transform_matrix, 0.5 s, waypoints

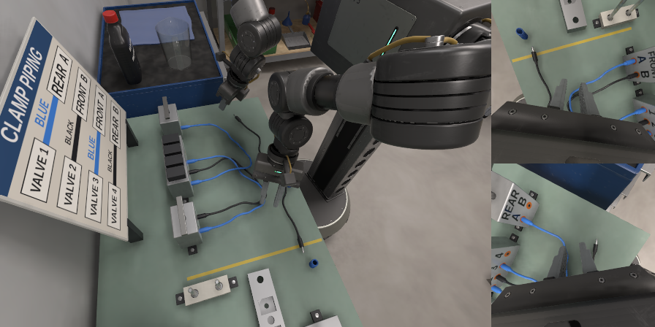R 456 -168 114, 20 -33 -93, -87 -49 -1, 24. L 504 206 114, 28 28 -92, 75 -66 3, 24. Camera 700 405 680, -28 -48 -83, -89 46 4
right matrix: 0.449 -0.872 0.195 0.456 -0.809 -0.490 -0.325 -0.168 0.379 -0.012 -0.925 0.114; gripper: 0.024
left matrix: 0.595 0.754 0.279 0.504 0.701 -0.656 0.280 0.206 0.394 0.029 -0.919 0.114; gripper: 0.024

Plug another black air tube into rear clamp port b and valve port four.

right matrix: 0.157 -0.985 0.063 0.394 -0.911 -0.170 -0.376 -0.152 0.382 0.002 -0.924 0.071
left matrix: 0.269 0.955 0.122 0.443 0.868 -0.296 0.398 0.291 0.417 -0.001 -0.909 0.071
